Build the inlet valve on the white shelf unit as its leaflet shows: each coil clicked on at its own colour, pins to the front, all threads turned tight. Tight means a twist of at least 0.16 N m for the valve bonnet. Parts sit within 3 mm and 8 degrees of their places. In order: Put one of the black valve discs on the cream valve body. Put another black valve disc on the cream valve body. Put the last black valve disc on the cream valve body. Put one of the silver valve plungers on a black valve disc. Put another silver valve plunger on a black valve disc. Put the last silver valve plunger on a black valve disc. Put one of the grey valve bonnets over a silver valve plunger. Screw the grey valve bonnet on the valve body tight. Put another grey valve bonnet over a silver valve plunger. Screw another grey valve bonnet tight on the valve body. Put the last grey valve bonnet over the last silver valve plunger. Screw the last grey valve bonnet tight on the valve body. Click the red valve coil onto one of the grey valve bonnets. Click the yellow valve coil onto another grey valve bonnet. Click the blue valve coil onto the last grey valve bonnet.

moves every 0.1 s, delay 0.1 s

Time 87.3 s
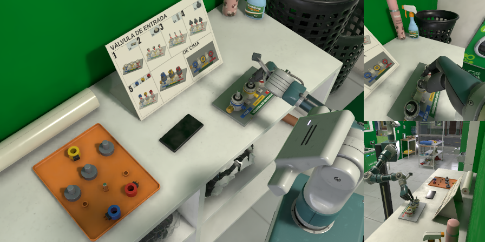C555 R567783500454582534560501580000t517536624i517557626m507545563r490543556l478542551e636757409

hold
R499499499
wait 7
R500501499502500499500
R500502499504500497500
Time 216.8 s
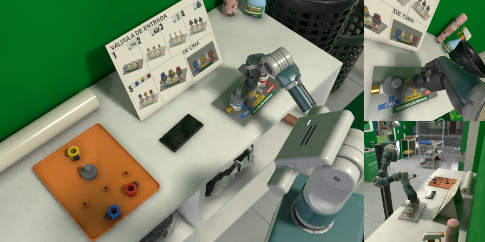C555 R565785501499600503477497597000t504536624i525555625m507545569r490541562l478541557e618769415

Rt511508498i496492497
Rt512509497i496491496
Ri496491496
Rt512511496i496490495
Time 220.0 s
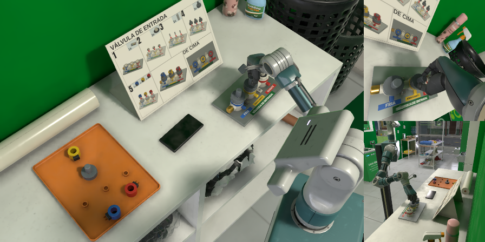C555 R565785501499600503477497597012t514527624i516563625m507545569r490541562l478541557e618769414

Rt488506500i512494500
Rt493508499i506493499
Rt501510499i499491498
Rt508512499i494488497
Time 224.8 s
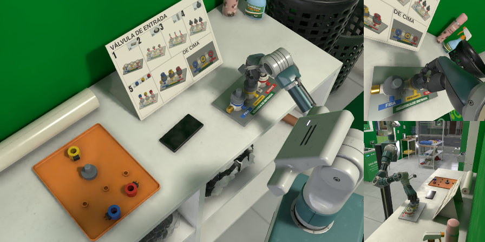C555 R565785501499600503477497597001t505534625i525555625m507545569r490541562l478541557e618769414

Rt512510497i495491496
Rt512511496i496490495
Rt511513496i497489496
hold
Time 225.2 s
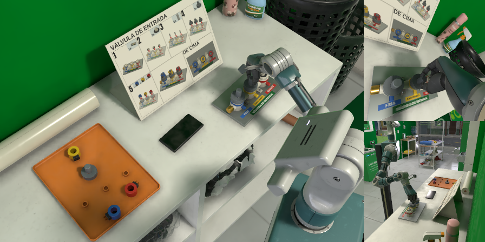C555 R565786501499600503477497597006t511531625i519559626m507545569r490541562l478541557e618769414

Rt504500499i498501500
Rt503498500i499502500
Rt502496500i499504500
Rt500497500i500503500
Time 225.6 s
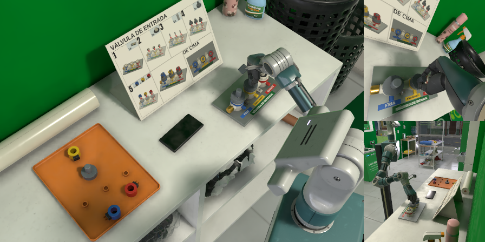C555 R565786501499600503477497597009t516529625i516562626m507545569r490541562l478541557e618769414

Rt493499500i505501500
Rt488503500i511498500
Rt487506500i512495500
Rt492507499i508493499
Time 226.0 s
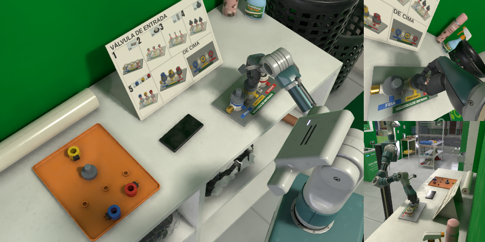C555 R565786501499600503477497597010t507528625i524562626m507545569r490541562l478541557e618769414

Rt500509499i500491498
Rt507511499i495489497
Rt510512498i494488496
Rt511508499i495492497
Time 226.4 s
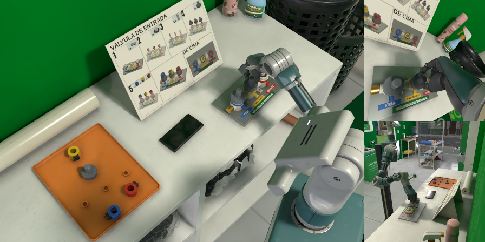C555 R565785501499600503477497597000t503536624i527554625m507545569r490541562l478541557e618769414

hold
Rt511508498
Rt511509497i495492496
Rt512510497i495491496
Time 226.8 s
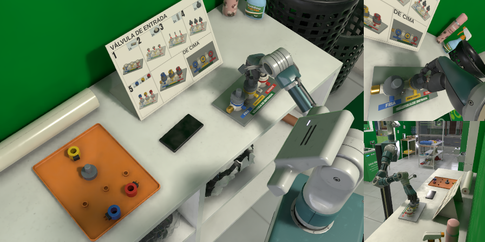C555 R565785501499600503477497597001t506534624i524556625m507545569r490541562l478541557e618769414

Rt512511497i495490496
Rt511512496i496489496
Rt510513496
hold
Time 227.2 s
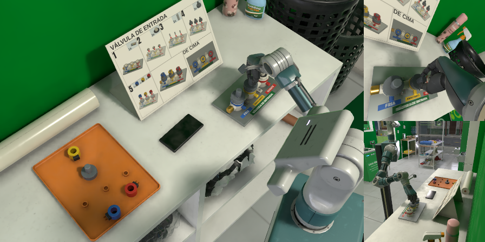C555 R565786501499600503477497597006t513531625i517559626m507545569r490541562l478541557e618769415

Rt503500500i499502500
Rt502496500i500505500
Rt501496499
Rt496498499i503502499
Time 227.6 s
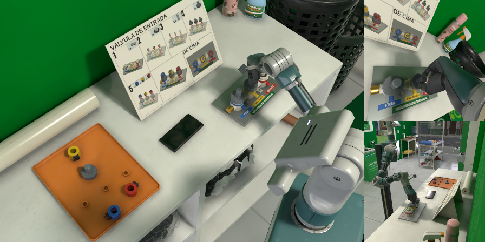C555 R565785501499600503477497597010t516528625i516562626m507545569r490541562l478541557e618769414

Rt490501500i509499500
R500500499t487505500i512496500
Rt488506500i510494500
Rt496508500i503493499
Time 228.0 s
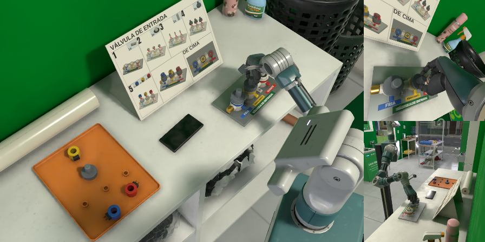C555 R565786501499600503477497597008t505530624i527561626m507545569r490541562l478541557e618769414

Rt505510499i497490498
Rt510513498i494487496
Rt512508499i495491497
Ri495492497
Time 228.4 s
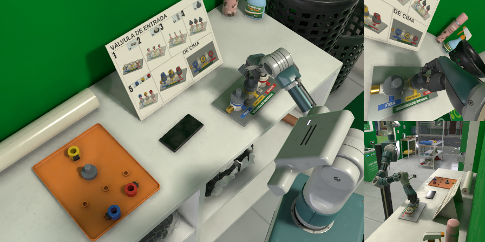C555 R565786501499600503477497597000t504536624i527554625m507545569r490541562l478541557e618769414

hold
Rt511509497i495492496
Ri495491496
Rt512510497i495491496
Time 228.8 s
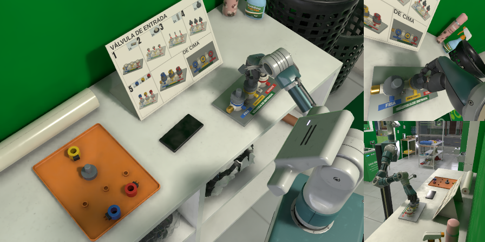C555 R565786501499600503477497597002t505534624i523556625m507545569r490541562l478541557e618769414

Rt513511497i496490496
Ri497489496
Rt513512496i498489496
Rt509512497i499489496
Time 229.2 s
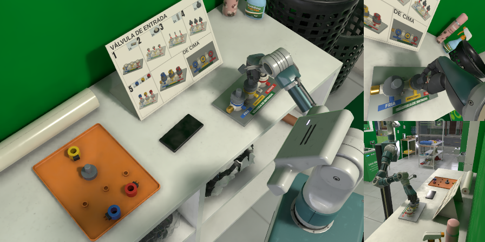C555 R565786501499600503477497597005t507532624i518558626m507545569r490541562l478541557e618769414

Rt509506499i499495498
Rt509498500i499503500
Rt509495500i499506500
hold
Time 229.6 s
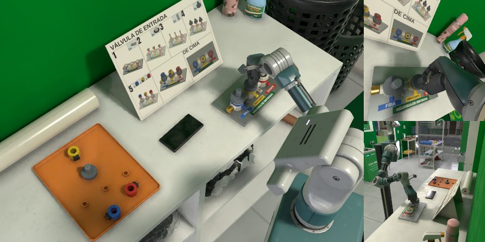C555 R565786501499600503477497597009t512529624i516561626m507545569r490541562l478541557e618769414

Rt501498500
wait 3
Rt500501500i500501500m500500502r500500502l500499501
Rt499501500r500498503l500500502
Rt499500500i499503500m500500502r500499503
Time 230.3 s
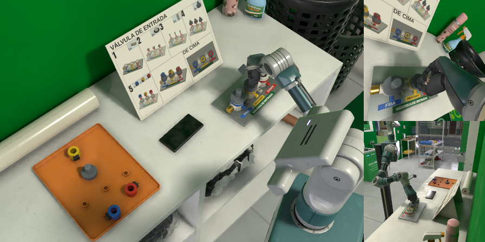C555 R565786501499600503477497597013t516527624i515565626m507545570r490541563l478540557e618769414

R500500499500500501500t499494500i499508500m500500502l500500501
R500500499500500502500t500488500i500513500l501499501
R501500499499500504500t500484500i500516500
R501500499498500506500m499499501
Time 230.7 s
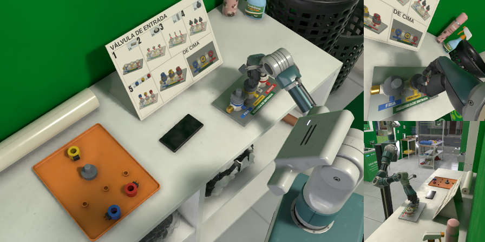C555 R565786501497600502477497597026t515519624i515575626m507545573r490540566l479540559e618770414

R502501499498500508500m499499502
R502501499498500510500
R502501498497499511500
R502500499497499512500
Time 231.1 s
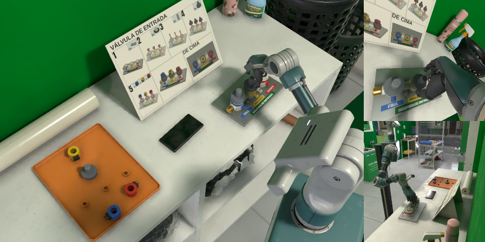C555 R566786501485599499477498597039t515510624i515584626m506544574r490540566l479539559e617772411

R503501499497500512500
R502501499497500511500
R502502499497500510500
R502503499497500509500
